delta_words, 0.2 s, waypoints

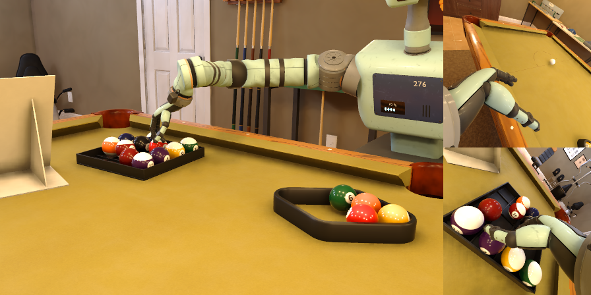R -151 302 1172, 6 100 -4, -81 7 58, 31, tips 66 22 89, 18 74 106, 4 56 106. L 797 106 825, -81 47 -36, -54 -35 76, 81, tips 13 10 103, 18 -89 104, 3 -89 105. Base. Camera 379, 0 27 96, 100 0 0

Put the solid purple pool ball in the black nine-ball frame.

R down 26 near 1 open 1i500500500m500500500 L right 0
